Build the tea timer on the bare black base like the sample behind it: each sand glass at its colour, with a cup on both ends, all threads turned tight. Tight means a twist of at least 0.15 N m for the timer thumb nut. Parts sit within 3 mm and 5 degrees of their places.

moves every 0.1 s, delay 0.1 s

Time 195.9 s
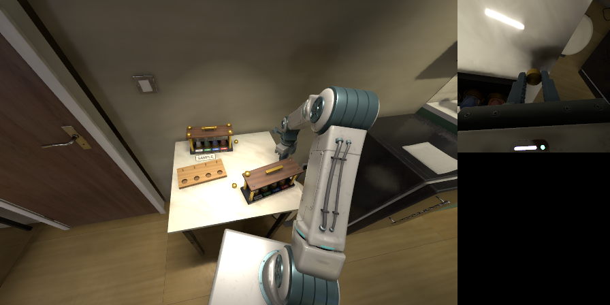C547 R574656382507599491580500560024e560542318 E513548

R501455499500476500500
R501460499500467500500
R501465497499463500500
R500468496499463500500
R500470493500463500500
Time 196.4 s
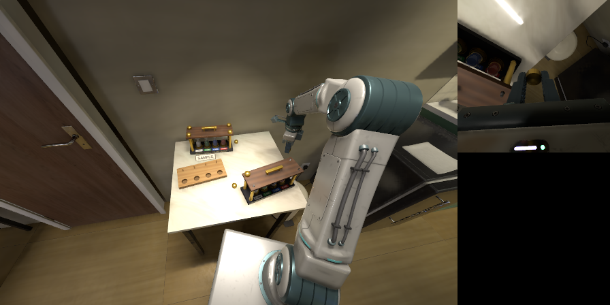C547 R574634381511599495540500592024e560533306 E513548

R500472490500462500500
R499478482500462500500
R498485476500464501500
R498494472500468501500
R498500473500474500500
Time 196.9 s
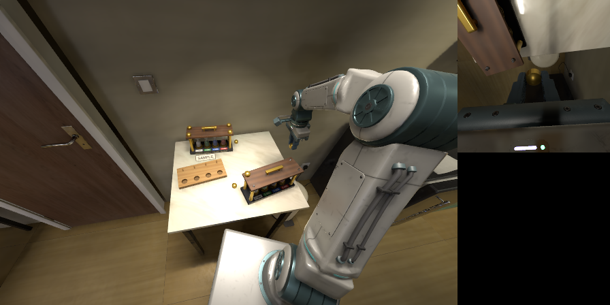C547 R574623373512599504475499597024e560526291 E513548

R498506481499483500500
R499507489499491500500
R500505496
hold
hold
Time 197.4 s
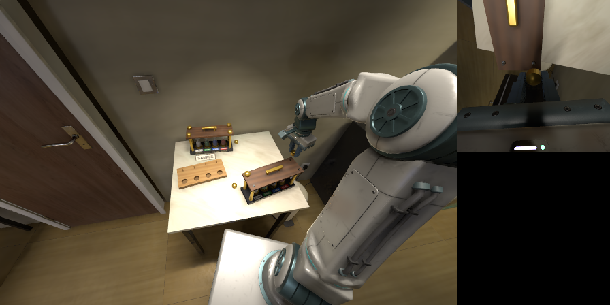C547 R573626366511599505454500589024e559524286 E513548

hold
R500500500
R500502500
R500504500
R500505501
R499505500
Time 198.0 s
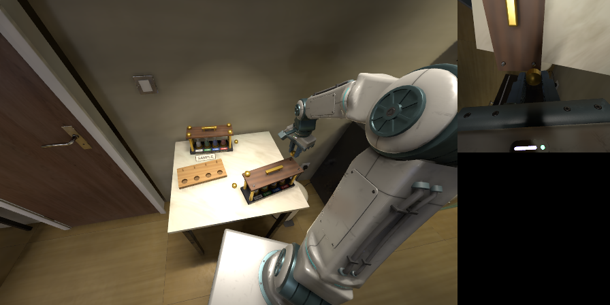C547 R573627366511599505455500589024e559524287 E513548

R499506500
R500506500
R500505500
R500505500
R500505500501499500500
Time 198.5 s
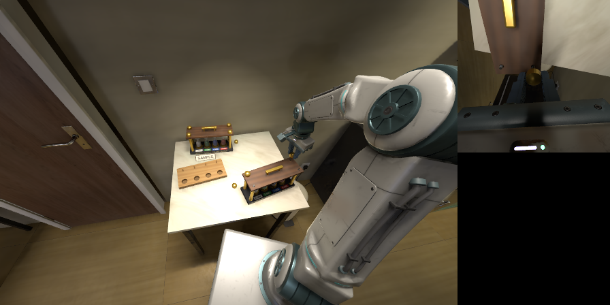C547 R573630366511599505455500589024e560525289 E513548

R500505500
R500505499500500500500
R500505500
R500505500
R500505500
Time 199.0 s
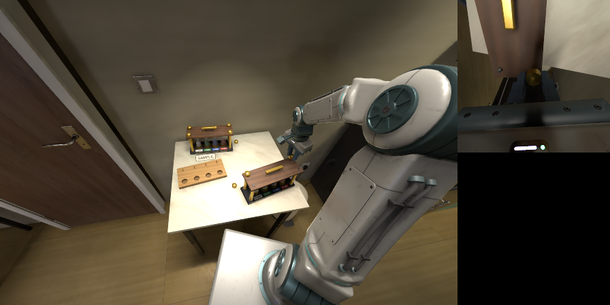C547 R573632366511599506454500589024e560526290 E513548

R500505500
R500505500
R500505500
R500505500
R500504500
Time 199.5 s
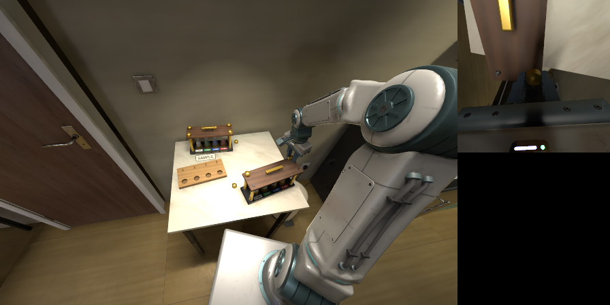C547 R573635366511599505454500589024e561526291 E513548

R500500500
hold
hold
hold
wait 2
R500500500500500500510
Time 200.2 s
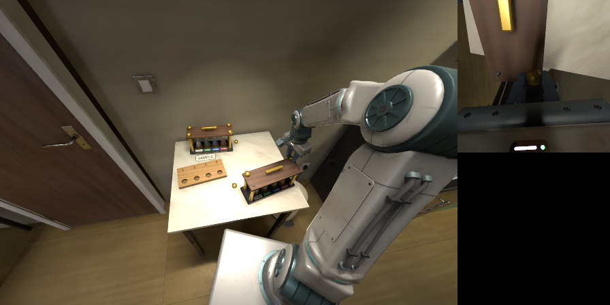C547 R573635366511599506454500589024e561526291 E513548

hold
hold
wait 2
R500500500499500502500
R499500500498500504500
R500500500498500506500
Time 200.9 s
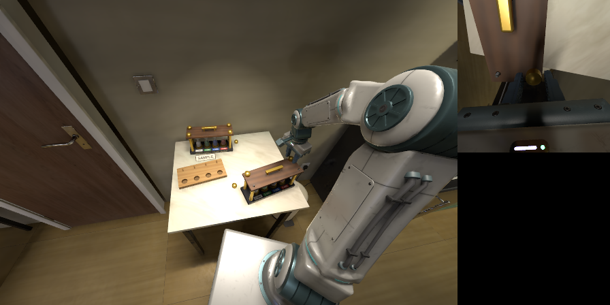C547 R573635366509599505454500589034e562527292 E513548

R500500500497500506500
R500500500497500506500
R499501500498500504500
R500500500499500502500
hold
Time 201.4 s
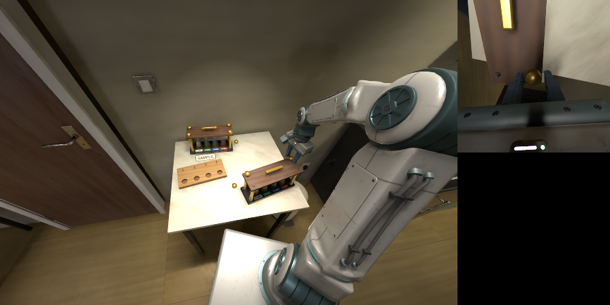C547 R573635366501600501454500589034e565528293 E513548

hold
hold
R500500500500525500485
R500501500500549500500
R500501501500561499500
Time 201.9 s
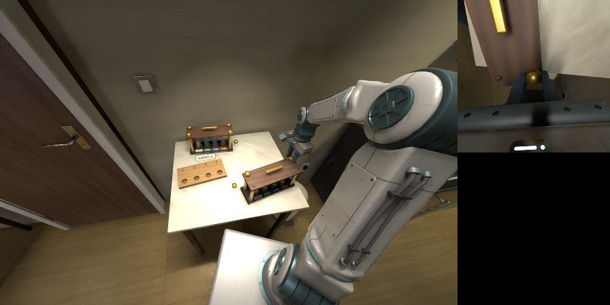C547 R573635366500600500486500599024e563528294 E513548

R500501500500562499500
R500501500500563500493
R500501500500563500504
R500501501500562499500
R501501501500562499500
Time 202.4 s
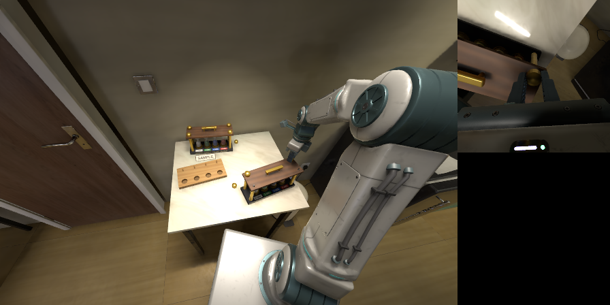C547 R573635366500600500576500565023e559527295 E513548

R501501501500563500500
R501501501500563499500
R501501501500562499500
R501501501500562499500
R501501501500562499500
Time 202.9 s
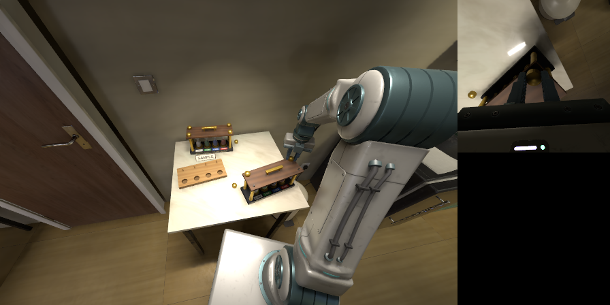C547 R573635366500600500587500451024e553527296 E513548

R501501500500563499500
R501501500500563499500
R501501500500563499500
R501501500500562499500
R501501500499562499500
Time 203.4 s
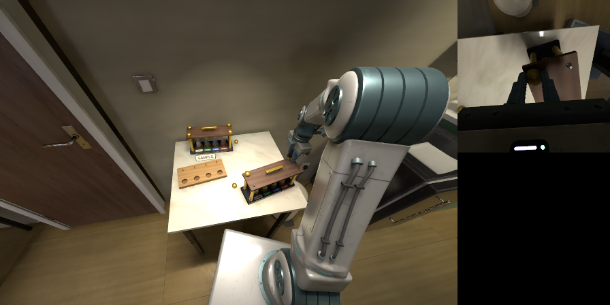C547 R573635366500600500495500400024e548527298 E513548

R501501500499562499500
R501501500500563499500
R501501500500563499500
R501501500500558500500
R501501500500537499500
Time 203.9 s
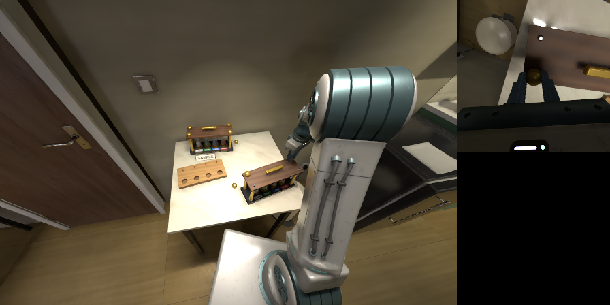C547 R573636366499600500409499459024e543528299 E513548

R501501500500511499510
R501501500500480500500
R501501500500455500500
R500500500500443500500
R499499500500441500500
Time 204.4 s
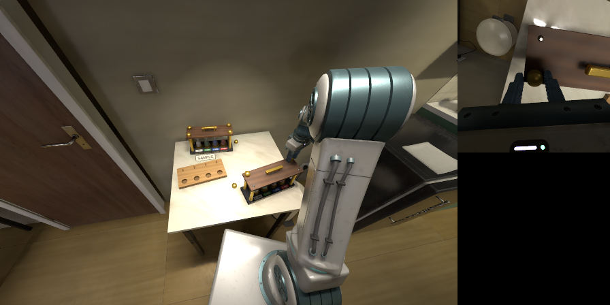C547 R573636366500600500431500427034e545528299 E513548

R500499500500441501500
R500500500500441501500
R500500500500441500500
R500500500500441500500
R500500500500441500500
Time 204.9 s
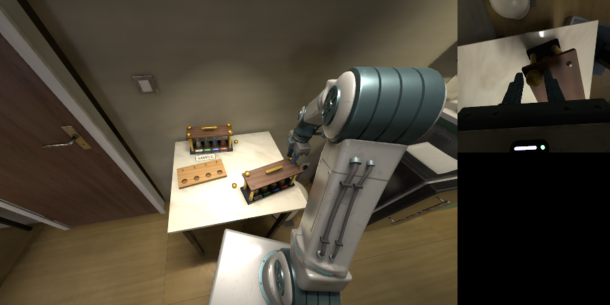C547 R573636366500600500519500402034e549528297 E513548

R500500500500441501500
R500500500500441501500
R500500500500441500500
R500500500500441500500
R500500500500441500500
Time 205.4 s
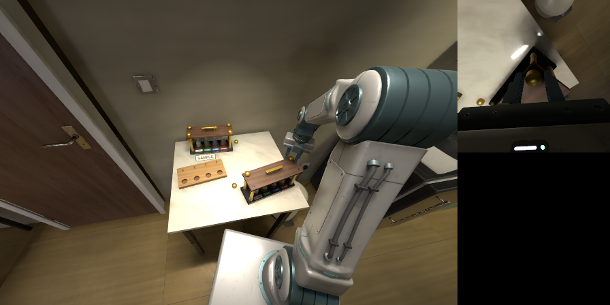C547 R573636366500600500595500468034e554527296 E513548

R500500500500442500500
R500500500500442500500
R500500500500441501500
R501500500500441501500
R500500500500441500500
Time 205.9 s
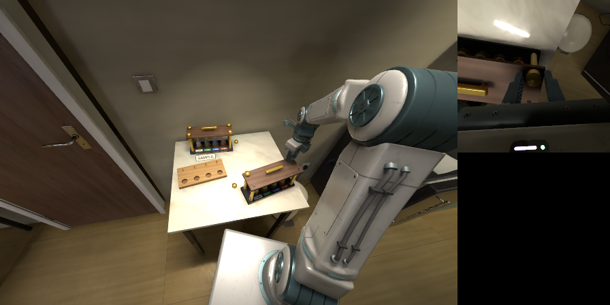C547 R573636366500600500568500574034e559527295 E513548

R500500500500441500500
R500500500500441500500
R501500500500441500500
R500499500500441500500
R499499500500445500500
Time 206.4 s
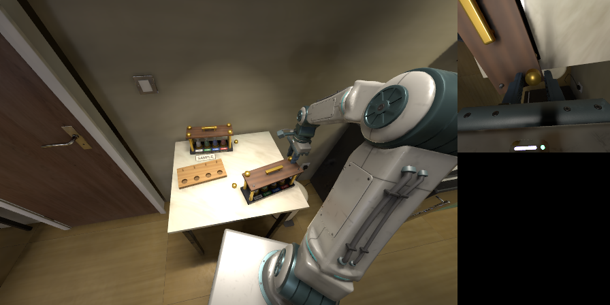C547 R573636366500600500469500595034e564528293 E513548

R500500500500465500500
R500501500500486501500
R500500500
hold
R500500499500505500485
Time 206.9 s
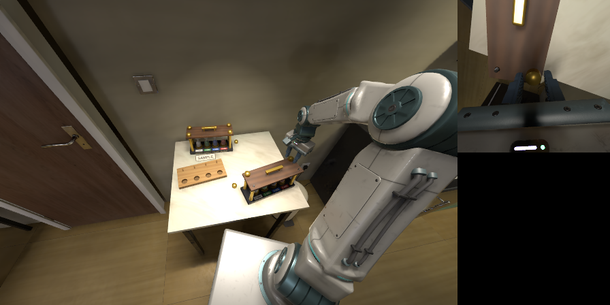C547 R573636366500600500441500581034e566528293 E513548

R500500499500525499500
R499500500500548499500
R499500500500560500500
R499500500500563500493
R499500500500563500504
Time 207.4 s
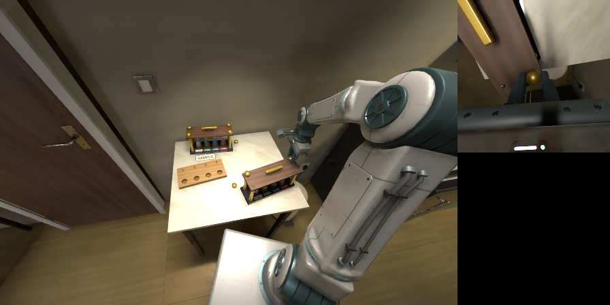C547 R573636366500600500516500599023e562527294 E513548

R499500500500563500500
R499500500500563500500
R500500501500563499500
R500500501499563499500
R500500501500563500500
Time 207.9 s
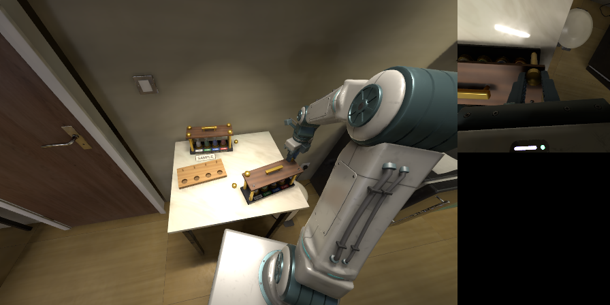C547 R573636366500600500596500529024e557527295 E513548

R500500501500563500500
R500500501500563499500
R500500501500563499500
R501500501500563499500
R501500501500563499500
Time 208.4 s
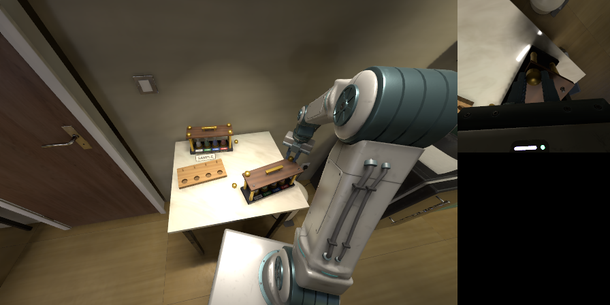C547 R573636366499600500575500434023e553527296 E513548

R501500501500563499500
R501500500500563499500
R501500500500563499500
R501500500500563499500
R501500500499563499500
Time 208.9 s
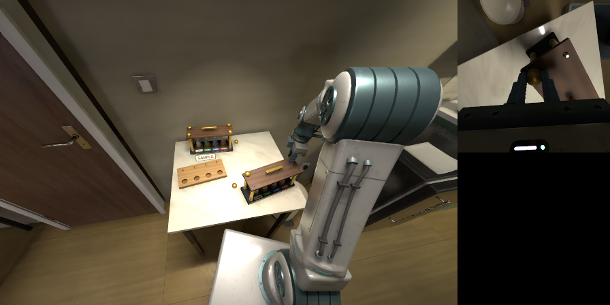C547 R573636366499600500463500407023e547528298 E513548

R501500500499563499500
R501500499500559499500
R501500499500538499500
R501500499500511500510
R501500499500478500500
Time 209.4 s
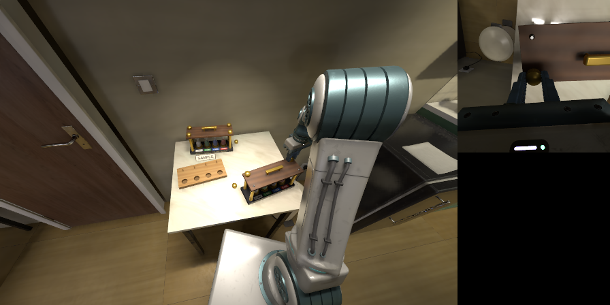C547 R573636366500600500408500460023e543528299 E513548

R501500499500452500500
R499500500500439500500
R499500500500437500500
R500500500500437500500
R500500500500437500500
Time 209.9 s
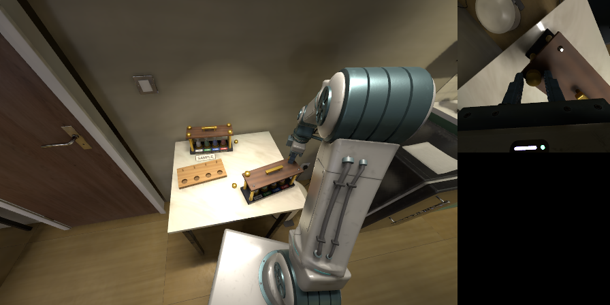C547 R573636366500600500484500401033e548528298 E513548

R500500500500437501500
R500500500500437501500
R501500500500438500500
R500500500500438500500
R500500500500437500500
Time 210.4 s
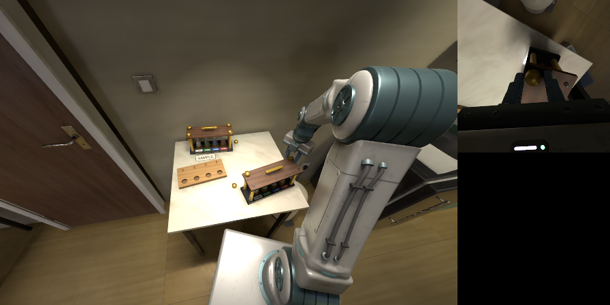C547 R573636366500600500575500434033e552527296 E513548

R500500501500437501500
R500500500500437500500
R500500500500437500500
R500500500500437500500
R500500500500437500500
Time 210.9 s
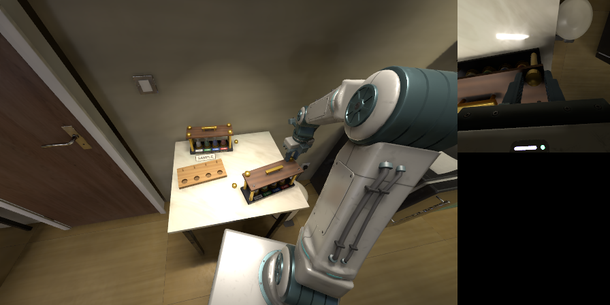C547 R573636366500600500592500539033e557527295 E513548

R500500500500437500500
R500499500500437500500
R500500500500438501500
R500500500500438500500
R500500500500437500500
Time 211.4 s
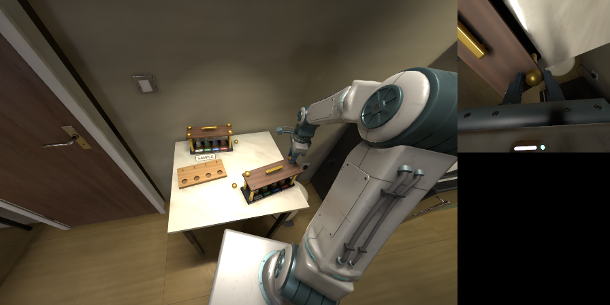C547 R573636366500600500494500600033e563528294 E513548

R500499500500441500500
R501500500500462500500
R500500500500485500500
hold
hold
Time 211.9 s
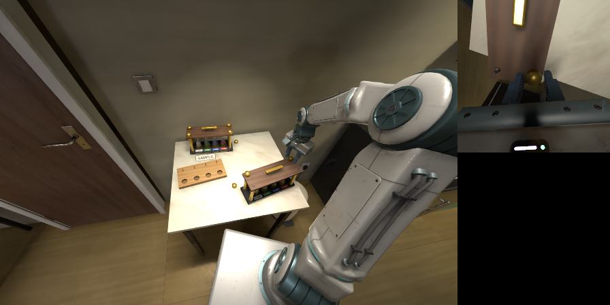C547 R573636366500600500441500581033e566528293 E513548

R500500500500525500485
R500500500500550500500
R500500500500562500500
R500500500500563500500
R500500500500563500492
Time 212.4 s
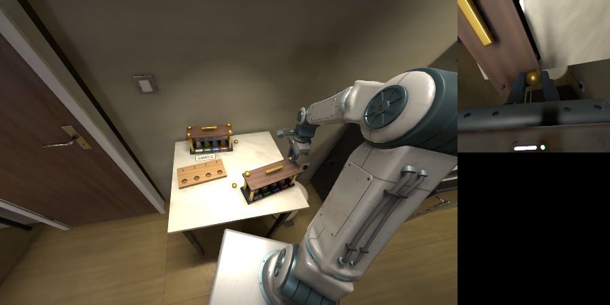C547 R573636366500600500516500599024e562528294 E513548

R500500500500563500500
R500500500500563499500
R500500500500563499500
R500500500500563500500
R500500500500563500500
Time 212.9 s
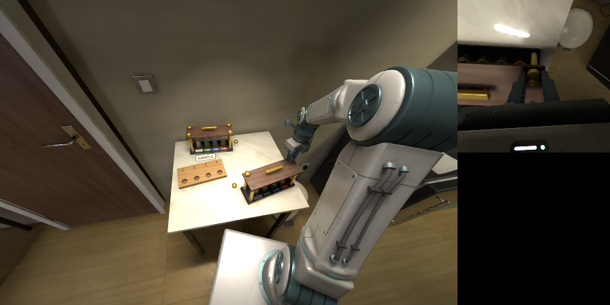C547 R573636366500600500596500529024e557527295 E513548

R501500500500563499500
R501500500500563499500
R501500500500563499500
R501500500500560499500
R501500500500546499500
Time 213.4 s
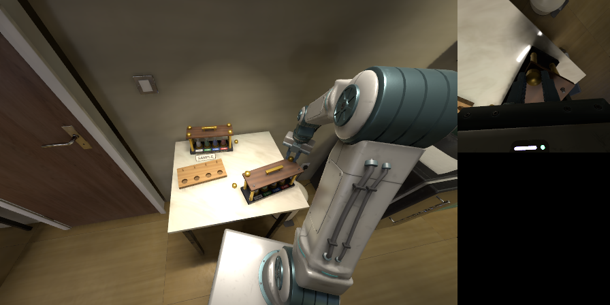C547 R573636366500600500568500427024e552527296 E513548

R501500500500531499500
R501500500499523500500
R501500500499521500500
R501500500500521499500
R501500500500523499500
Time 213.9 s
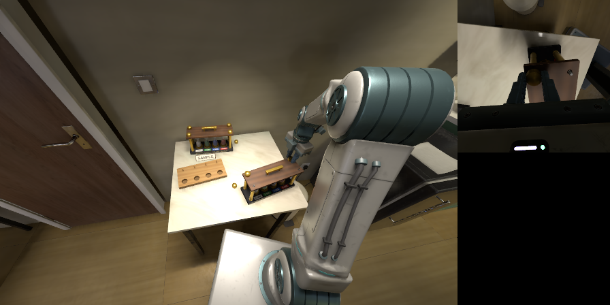C547 R573636366500600500528500404024e550527297 E513548

R501500500500537499500
R501500500500552500500
R501500500500561500500
R501500500500563499500
R501500500499563499500
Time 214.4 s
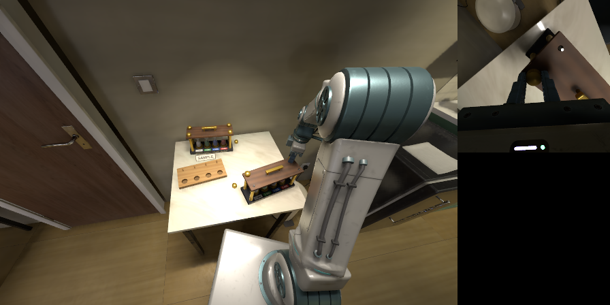C547 R573636366500600500443500418024e546528298 E513548

R501500500500559499500
R501500500500538500500
R501500500500511500510
R501500499500479500509
R500500499500454500500
